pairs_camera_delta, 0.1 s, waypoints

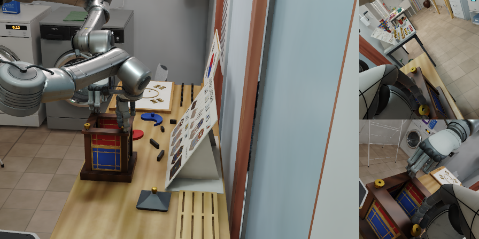R -176 20 1495, -3 91 41, -27 -40 88, 24, tips 15 31 134, 26 70 136, 6 71 135, -10 44 71. L -289 -41 1612, -5 90 43, -6 -43 90, 18, tips 16 -35 133, 25 -68 134, 6 -70 134, -11 -46 60. Base. Camera 842, 4 -91 -41

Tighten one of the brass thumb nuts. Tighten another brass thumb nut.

R: position x=+0 y=-2 z=+2 rotation rx=+1.4 ry=-35.4 rz=-15.5 grip=+1 thumb thumb_x=+0 thumb_y=-1 thumb_z=-1 index index_x=+0 index_y=+0 index_z=+0 middle middle_x=+0 middle_y=+1 middle_z=-1 ring ring_x=+0 ring_y=+0 ring_z=+1 | L: position x=+0 y=+1 z=+0 rotation rx=+1.2 ry=-35.2 rz=-17.0 grip=-1 thumb thumb_x=+0 thumb_y=-1 thumb_z=+0 index index_x=+0 index_y=+2 index_z=-1 middle middle_x=+0 middle_y=-1 middle_z=+0 ring ring_x=+0 ring_y=+0 ring_z=+0 | base forward=+0 left=+0 turn_left=+0.0
